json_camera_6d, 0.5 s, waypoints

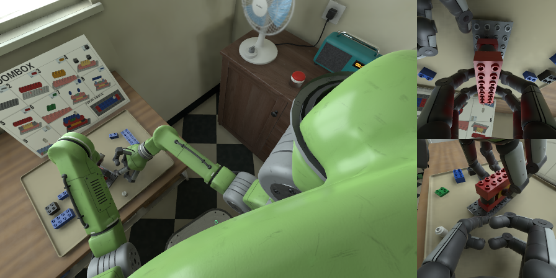R -342 119 726, -80 50 34, -33 -83 44, 0, tips 0 0 147, 18 11 108, -18 11 108, -18 -11 108. L -432 100 703, -38 28 88, -44 79 -43, 25, tips 18 20 146, 18 -20 146, -18 -20 145, -18 21 146. Base. Camera 1534, 0 -46 -89
{"right": {"position": [-0.342, 0.119, 0.726], "rotation": [-0.501, -0.240, -0.832, -0.331, -0.835, 0.440], "gripper": 0.000, "thumb": [0.000, 0.000, 0.147], "index": [0.018, 0.011, 0.108], "middle": [-0.018, 0.011, 0.108], "ring": [-0.018, -0.011, 0.108]}, "left": {"position": [-0.432, 0.100, 0.703], "rotation": [0.816, 0.550, 0.180, -0.436, 0.788, -0.434], "gripper": 0.025, "thumb": [0.018, 0.020, 0.146], "index": [0.018, -0.020, 0.146], "middle": [-0.018, -0.020, 0.145], "ring": [-0.018, 0.021, 0.146]}, "base": [0.000, 0.000, 0.000]}

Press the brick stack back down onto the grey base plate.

{"right": {"position": [-0.342, 0.120, 0.726], "rotation": [-0.501, -0.240, -0.832, -0.331, -0.835, 0.440], "gripper": 0.000, "thumb": [0.000, -0.001, 0.147], "index": [0.018, 0.012, 0.108], "middle": [-0.018, 0.011, 0.109], "ring": [-0.018, -0.011, 0.109]}, "left": {"position": [-0.428, 0.107, 0.699], "rotation": [0.807, 0.565, 0.173, -0.457, 0.782, -0.424], "gripper": 0.010, "thumb": [0.018, -0.006, 0.134], "index": [0.018, 0.017, 0.125], "middle": [-0.018, 0.016, 0.125], "ring": [-0.018, -0.014, 0.129]}, "base": [0.000, 0.000, 0.000]}
